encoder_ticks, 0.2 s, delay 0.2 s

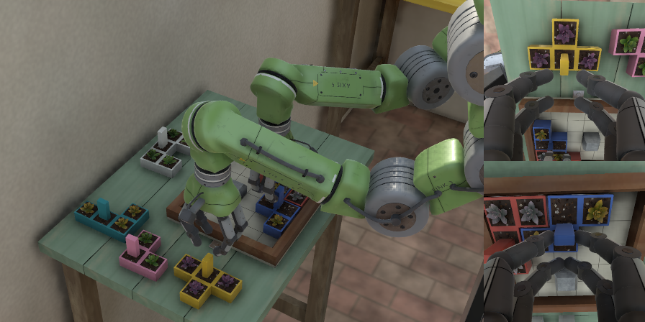R joints -36 -14 52 67 132 133 90, 398 36 70, -1 0 -100, 21 98 0, 19, tips 19 -17 146, 18 18 146, -18 6 147, -18 -7 146. L joints 5 -18 52 77 122 146 -76, 449 233 103, 0 0 -100, 98 -21 0, 25, tips 18 21 147, 18 -21 147, -18 -21 147, -18 21 147. Torso joints 818. Base. Camera 162 1021 1005, 22 -73 -65, -95 -31 3
1638,1887,2639,2807,3548,3556,3070,19,19,-17,146,18,18,146,-18,6,147,-18,-7,146,2110,1843,2643,2929,3432,3706,1184,25,18,21,147,18,-21,147,-18,-21,147,-18,21,147,818,0,0,2048

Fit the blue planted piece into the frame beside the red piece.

1638,1881,2662,2805,3529,3582,3052,37,19,-28,146,18,29,146,-18,22,147,-18,-23,146,2110,1843,2643,2930,3432,3707,1184,26,18,21,147,18,-21,147,-18,-21,147,-18,21,147,818,0,0,2048
